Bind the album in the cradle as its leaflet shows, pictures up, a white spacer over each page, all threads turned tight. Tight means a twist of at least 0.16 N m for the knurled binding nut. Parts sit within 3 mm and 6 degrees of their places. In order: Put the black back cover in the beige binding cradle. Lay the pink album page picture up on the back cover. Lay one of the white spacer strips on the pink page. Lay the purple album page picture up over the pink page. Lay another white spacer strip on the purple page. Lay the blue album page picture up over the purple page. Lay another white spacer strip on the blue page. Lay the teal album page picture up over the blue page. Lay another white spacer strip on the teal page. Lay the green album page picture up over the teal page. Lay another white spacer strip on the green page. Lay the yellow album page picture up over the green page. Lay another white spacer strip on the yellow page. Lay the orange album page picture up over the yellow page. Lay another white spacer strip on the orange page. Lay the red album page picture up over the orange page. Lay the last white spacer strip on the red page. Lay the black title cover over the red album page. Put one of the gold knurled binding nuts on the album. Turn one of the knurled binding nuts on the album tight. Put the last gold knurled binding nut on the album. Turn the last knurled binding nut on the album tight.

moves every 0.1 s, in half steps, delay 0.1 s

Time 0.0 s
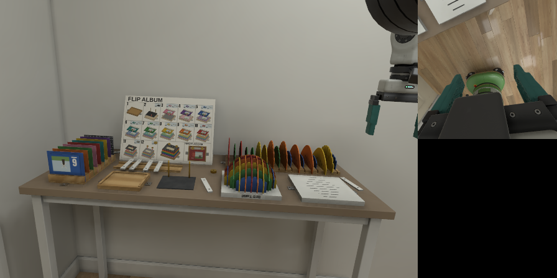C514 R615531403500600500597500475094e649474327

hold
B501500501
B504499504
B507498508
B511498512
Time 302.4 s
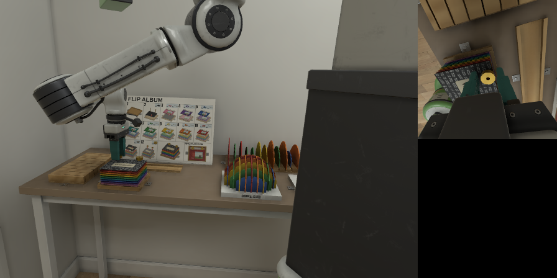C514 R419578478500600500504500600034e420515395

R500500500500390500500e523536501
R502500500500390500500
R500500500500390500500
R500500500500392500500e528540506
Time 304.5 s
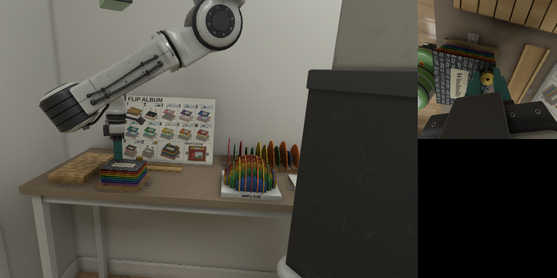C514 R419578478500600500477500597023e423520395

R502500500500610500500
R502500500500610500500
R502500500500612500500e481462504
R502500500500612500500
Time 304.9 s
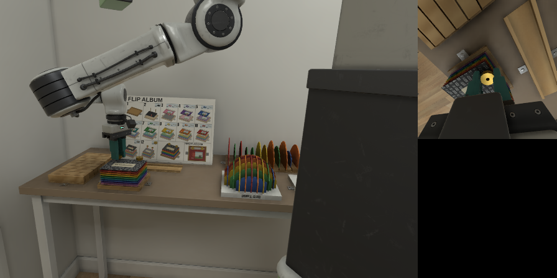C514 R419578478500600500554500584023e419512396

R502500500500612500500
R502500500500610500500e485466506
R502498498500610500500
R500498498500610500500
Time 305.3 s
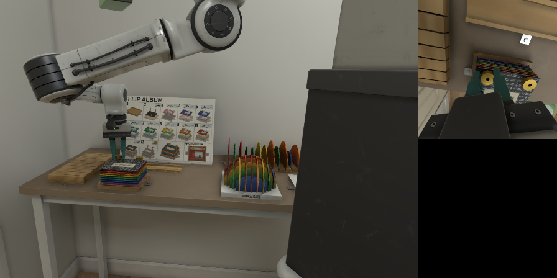C514 R419578478500600500598500520023e415504397

R500500500500612500500e490470509
R502500500500612500500
R502500500500612500500
R500500500500610500500e492472508
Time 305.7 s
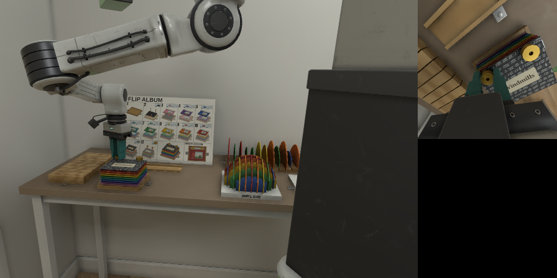C514 R419578478500600500583500444023e413498399

R500498500500610500500
R500498500500610500500
R500500500500612500500e494476508
R500500500500612500500
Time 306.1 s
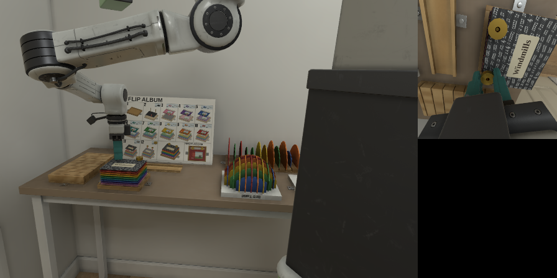C514 R419578478500600500518500402023e411493401

R500500500500610500500
R500500500500610500500e496480509
R500498502500612500500
R500500502500612500500
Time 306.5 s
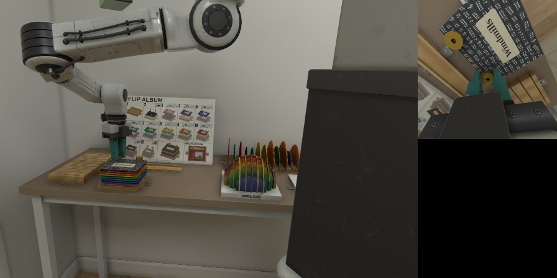C514 R419578478500600500441500419023e410488402

R500500500500608500500
R500500500500574500500
R500498500500532500500
R500498500500508500500
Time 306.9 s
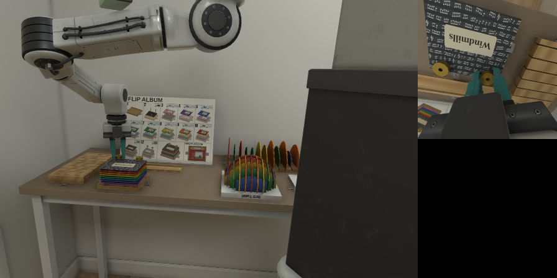C514 R419578478500600500405500469023e410486403

hold
hold
R500498500500500500511
hold
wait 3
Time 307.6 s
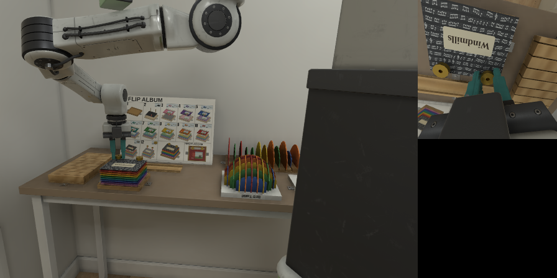C514 R419578478500600500405500470023e410486403

hold
R502500500500482500500
R500500500500442500500
R500500500500406500500
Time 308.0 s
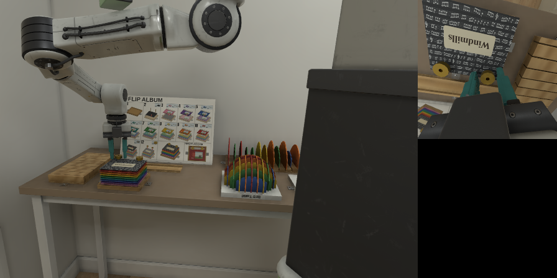C514 R419578478500600500406500466034e410486403

R500500500500392500500
R502500500500390500500
R502500500500390500500e505520493
R500500500500388500500
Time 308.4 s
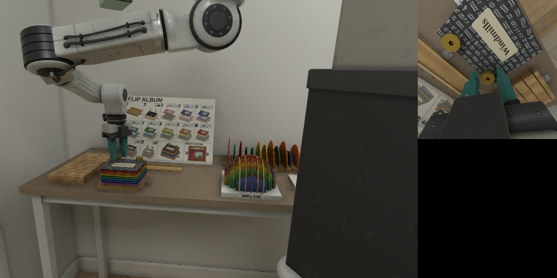C514 R419578478500600500452500412034e411491401

R500500500500388500500
R500500500500390500500
R502498500500390500500e507522494
R500498500500390500500
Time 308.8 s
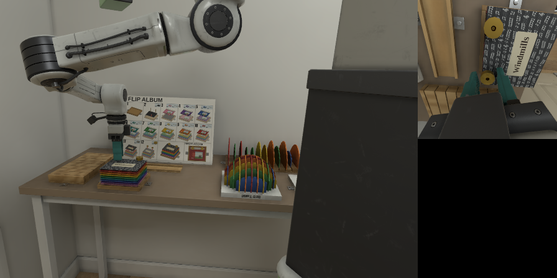C514 R419578478500600500529500404034e412496399

R500500500500388500500
R500500500500388500500e509526494
R500500500500390500500
R500498500500390500500
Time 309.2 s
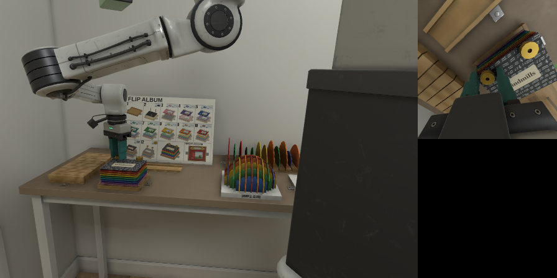C514 R419578478500600500589500455034e414501398

R502500500500390500500
R500500500500388500500e513530495
R500500500500388500500
R500500500500390500500
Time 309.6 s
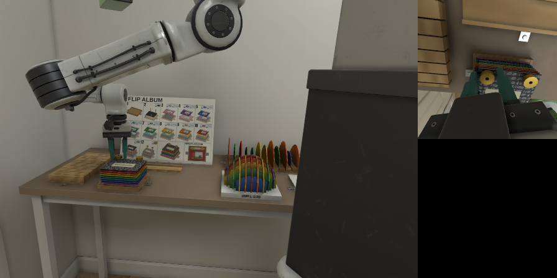C514 R419578478500600501595500532034e417508396

R502500500500390498500e518536498
R500500500500388498500
R498500500500388500500
R500500500500390500500e523540501
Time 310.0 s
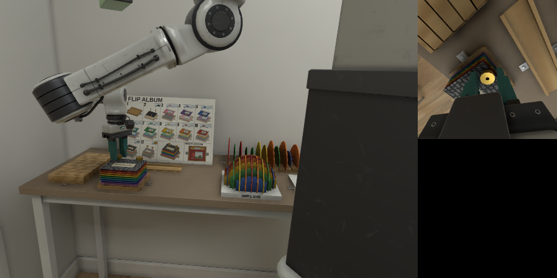C514 R419578478500600500543500590034e421516395

R502498500498390500500
R500498500498390500500
R500500500500390500500e528540504
R500500500500390502500
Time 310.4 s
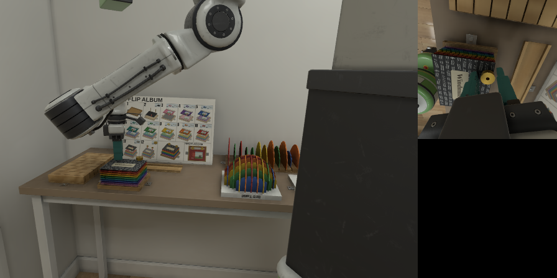C514 R419578478500600500465500594034e426524396

R502500500500390502500
R502500500500406500500e528536508
R500500498500446500500
R500500500500482500500
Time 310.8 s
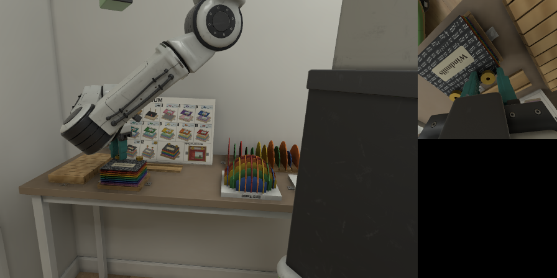C514 R419578478500600500410500544034e432533397

hold
R500498500500500500481
hold
hold
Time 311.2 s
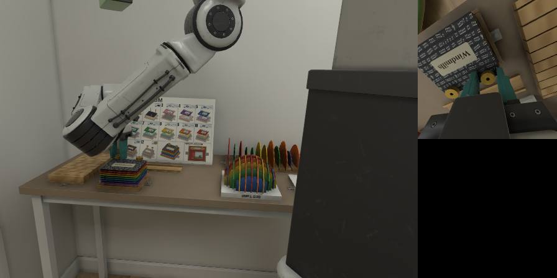C514 R419578478500600500407500536034e433534397

hold
hold
hold
R500500500500518500500
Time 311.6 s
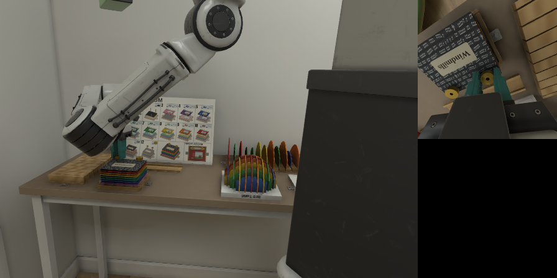C514 R419578478500600500407500536024e433533397

R500500500500558500500
R500500500500594500500e470460493
R500500500500608500500
R500500500500610500500
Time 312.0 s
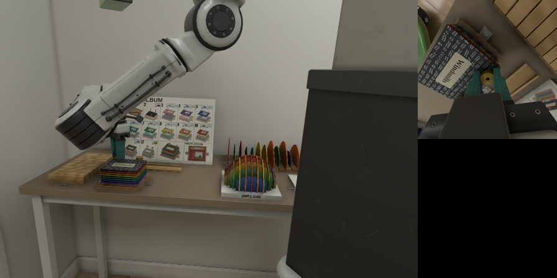C514 R419578478500600500433500575023e430529396

R500500500500610500500e469456497
R502500500500612500490
R502500500500612500500
R502500500500610500500e476458501
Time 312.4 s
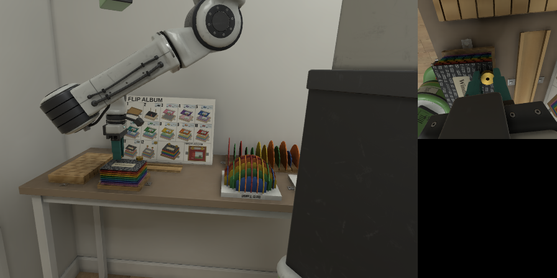C514 R419578478500600500507500600023e423520396

R500500500500610500500
R500500500500612500500
R500500500500612500500e481462504
R500500500500610500500
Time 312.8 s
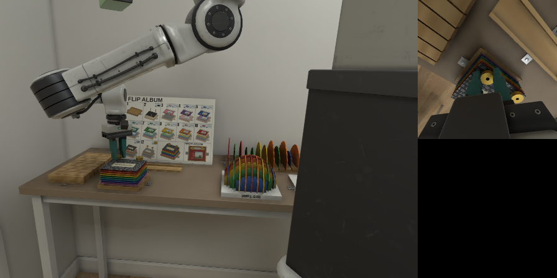C514 R419578478500600500576500564023e419512396

R500500500500610500500
R500500500500610500500e485464506
R500500500500612500500
R500500500500612500500
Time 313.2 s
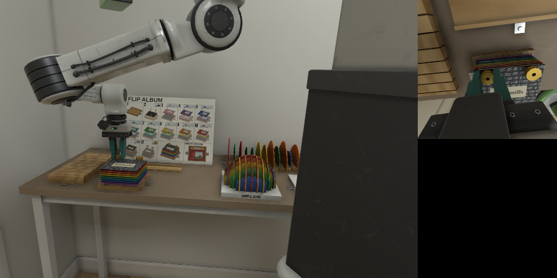C514 R419578478500600500600500491023e415505397

R500500500502610500500e489468507
R500500500500610500500
R500500500500612500500
R500500500500612500500
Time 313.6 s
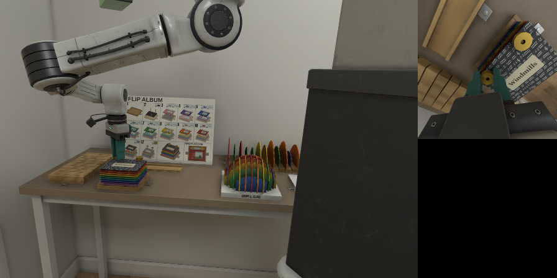C514 R419578478500600500562500422023e413498399

R500500500500610500500e492474508
R500500500500610500500
R500500500500612500500
R500500500500612500500e494476510
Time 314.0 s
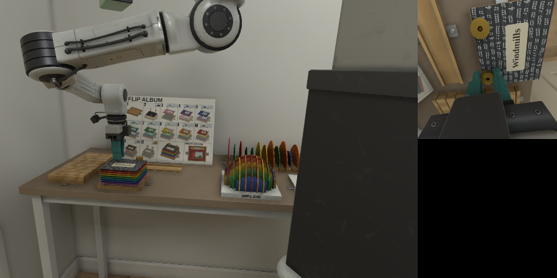C514 R419578478500600500488500401023e411493401

R500500500500610500500
R500500500500610500500
R500500500500612500500e496480509
R500500500500596500500
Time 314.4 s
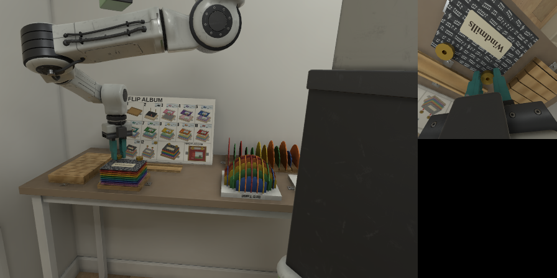C514 R419578478500600500427500432023e410489402

R500500500500554500500
hold
hold
hold
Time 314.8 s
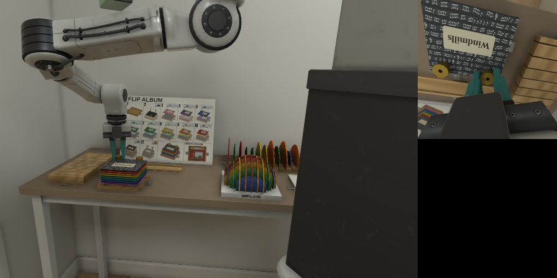C514 R419578478500600500405500470023e410486403

hold
hold
hold
R500502500
hold
hold
R500502500500500500511
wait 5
R500498500500482500500
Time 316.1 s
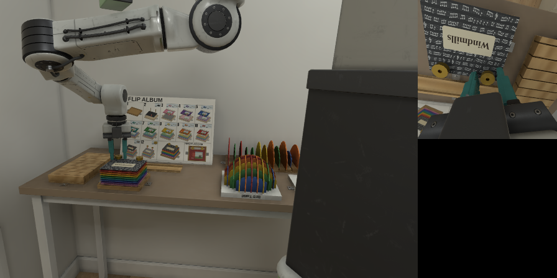C514 R419579478500600500405500470034e410487403

R500498500500440500500
R500500500500404500500e503514495
R500500500500390500500
R500498500500386500500
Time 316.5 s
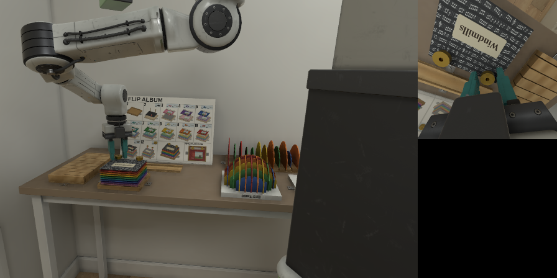C514 R419579478500600500423500437034e410489402

R500500500500386500500e505520493
R500498500500386500500
R502500500500386500500
R502500500500384500500e506522492
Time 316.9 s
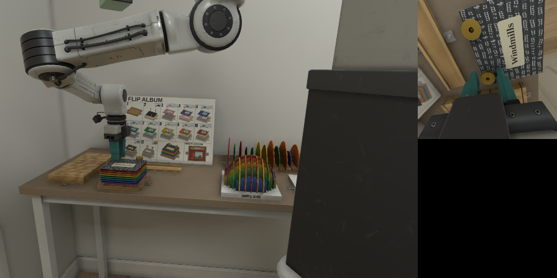C514 R419579478500600500493500400034e411493401

R500500500498386500500
R500498500500386500500
R500498500500386500500
R500500500500386500500e511530493
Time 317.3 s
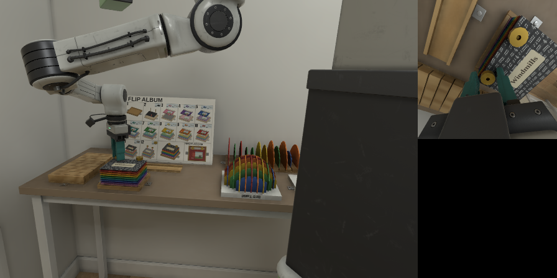C514 R419579478500600500569500427034e413498399

R500500500498386500500
R500500500500386500500
R502500500500386500500e513532493
R500500500500384500500
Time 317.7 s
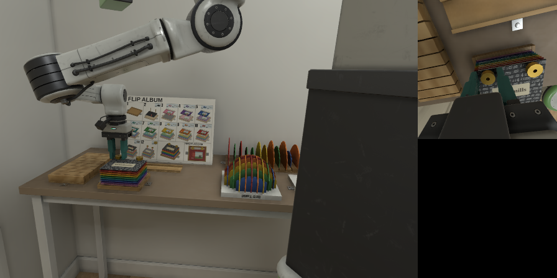C514 R419579478500600500600500501034e416505397

R500498500500384500500
R500500500500386500500e518534496
R502500500500386500500
R500500500500404500500
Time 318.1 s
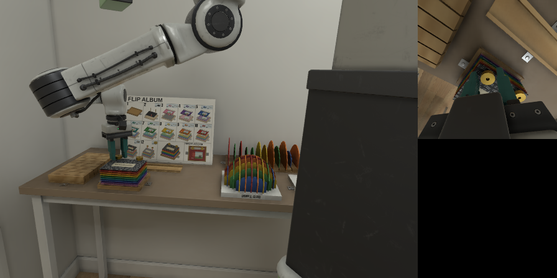C514 R419579478500600500574500568034e419512396

R500500500500446500500
R500500500500482500500
hold
R500498500500500500481
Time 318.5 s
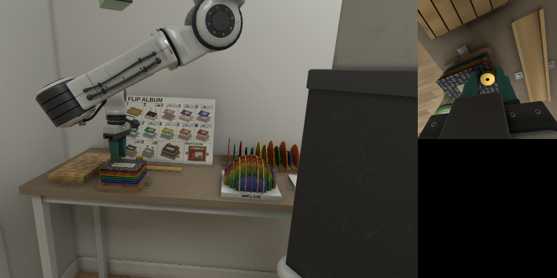C514 R419579478500600500527500596034e422517395

R500498500
hold
hold
hold
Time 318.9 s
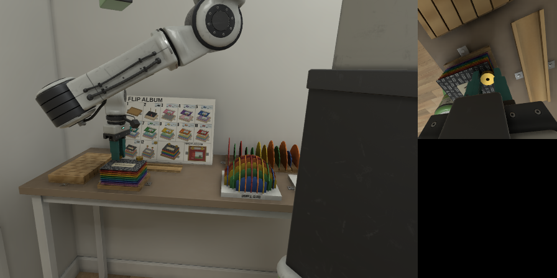C514 R419579478500600500527500596025e421517395

hold
R500500500500516500500
R500500500500558500500e484474504
R500500500500592500500
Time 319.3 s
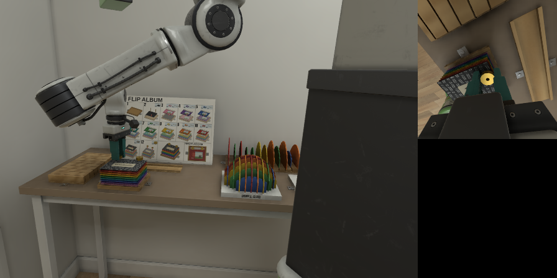C514 R419579478500600500536500593025e421517395

R500500500500608500500
R500500500500610500500e481460506
R500500500500610502500
R500500500500610502500
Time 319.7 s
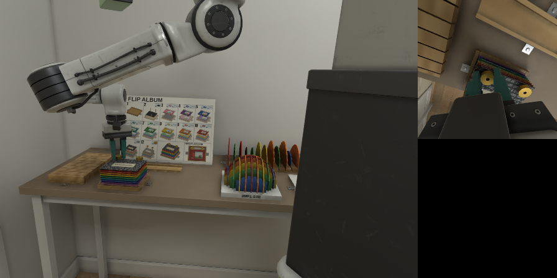C514 R419579478501600500586499551025e417509396

R500500500500610500500
R500500500500610500500e486466509
R500500500500610502500
R500500500500610502500
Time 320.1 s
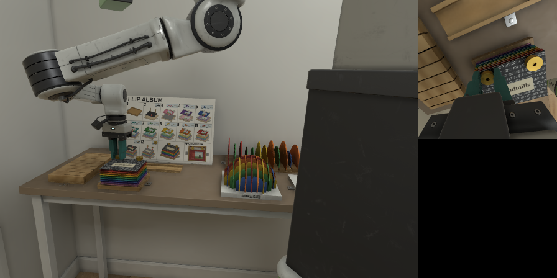C514 R419579478501600500597499475025e414502398

R500500500500610500500
R500500500500598500500e492474510
R500500500500572500500
R500500500500548502500
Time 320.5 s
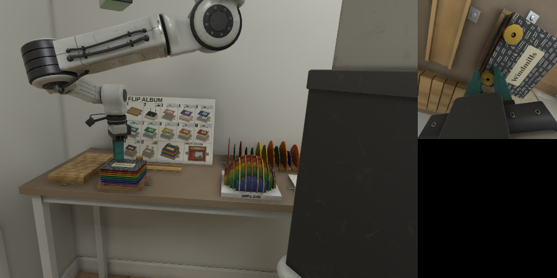C514 R419579478500600500547500412025e412497399

R500500500500538502500
R500500500500538500500
R500500500500538500500
R500500500500536500500
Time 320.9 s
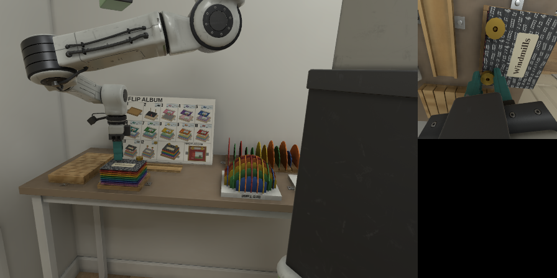C514 R419579478500600500519500402024e412495400

R500500500500536500500
R500500500500536500500e497488503
R500500500500536500500
R500500500500538500500
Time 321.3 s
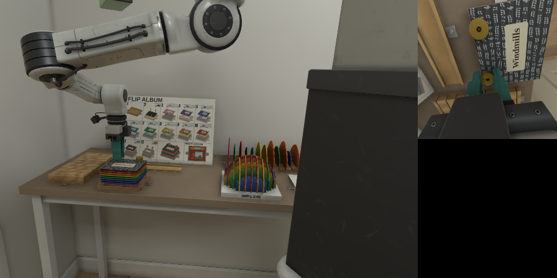C514 R419579478500600500493500400024e411493401

R500500500500538500500
R500500500500534500500
R500500500500490500500
hold
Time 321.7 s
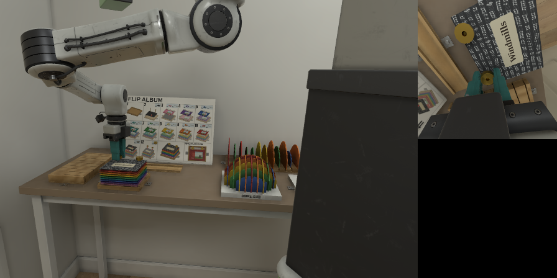C514 R419579478500600500471500404023e411492401

hold
hold
hold
R500500500500516500500
R500500500500530500500
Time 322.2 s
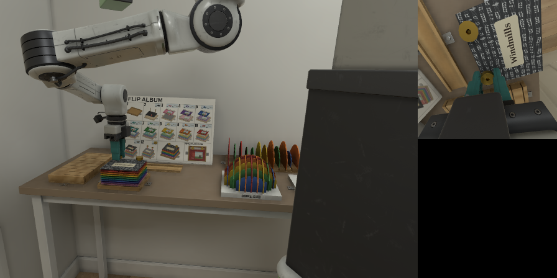C514 R419579478500600500480500402023e411492401

R500500500500526500500
hold
hold
hold
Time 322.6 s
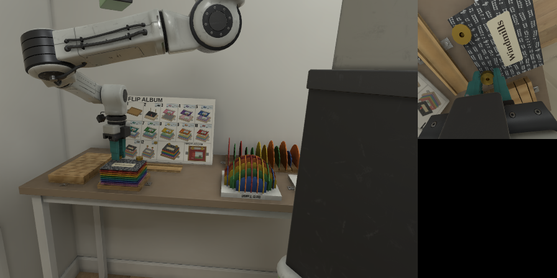C514 R419579478500600500466500406023e411492401

R502500500500502500513
hold
hold
hold
R500498500
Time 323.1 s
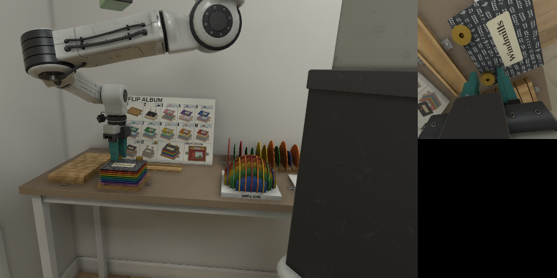C514 R419579478500600500466500406036e411492401

hold
R500492500
R500480500
R500460500e495474497
R500442500e493460495
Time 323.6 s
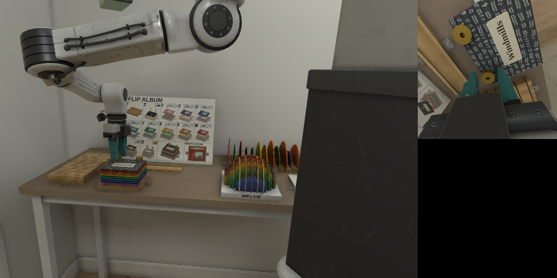C514 R419577478500600500465500406036e411491401

R500434500e496470491
R500434500e500492484
R500450500
R500476500
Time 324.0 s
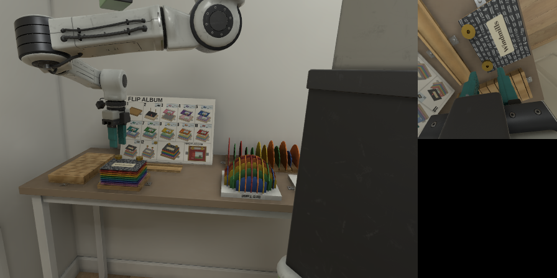C514 R419564478500600500465500406036e410485399

R500494500
hold
hold
hold
